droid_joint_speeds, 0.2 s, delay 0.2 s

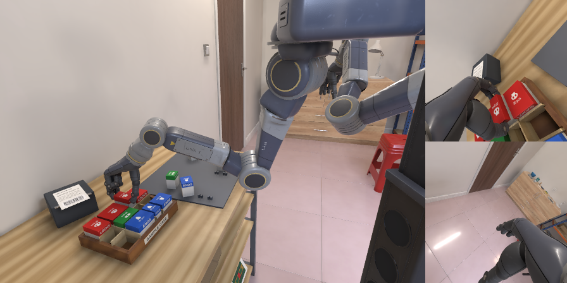R joints -54 64 46 97 -49 -97 -16, 533 -64 1058, 0 0 -100, 100 0 0, 96, tips 15 -12 123, 21 106 124, 4 106 125, -13 107 122, -28 104 102. L joints 50 25 40 95 -12 -73 -32, 145 678 857, -25 12 -96, -38 -92 -2, 53, tips 15 -11 124, 24 -79 126, 6 -79 125, -10 -42 56, -22 -42 51. Torso joints 581. Base. Camera -450 377 1259, 93 4 -37, 2 -100 -5

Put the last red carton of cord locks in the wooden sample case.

[0.00, 0.00, 0.00, 0.00, 0.00, 0.00, 0.00, 0.00, 0.000, 0.000, 0.000, 0.000, 0.000, 0.000, 0.000, 0.000, 0.000, 0.000, 0.000, 0.000, 0.000, 0.000, 0.000, -0.02, -0.04, 0.01, -0.05, 0.01, 0.08, 0.03, 0.61, 0.000, 0.000, 0.000, 0.000, 0.000, 0.000, 0.000, 0.000, 0.000, 0.000, 0.000, 0.000, 0.000, 0.000, 0.000, 0.000, 0.000, 0.000, 0.00]
